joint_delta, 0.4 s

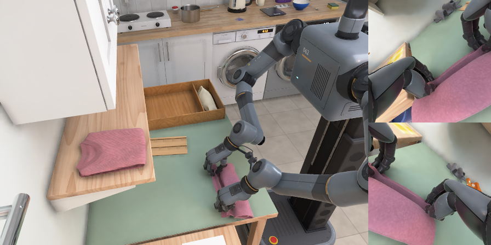R joints 35 24 -77 100 0 -79 89, 477 46 842, 2 2 -100, 100 -2 2, 1, tips 17 41 121, 25 59 123, 6 58 123, -14 43 56. L joints 59 73 -111 118 -2 -46 114, 478 208 843, 2 -2 -100, -100 1 -2, 5, tips 18 -38 122, 25 -58 123, 6 -62 123, -14 -43 56. Torso joints 738. Base. Camera 686 715 1699, -10 -76 -64, -98 17 -5

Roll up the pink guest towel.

R507518514530490491489499t501512495i499493498m500496498r500500500 L505519517525490487504495t501486495i500505498m500508497r500500500 B500500500
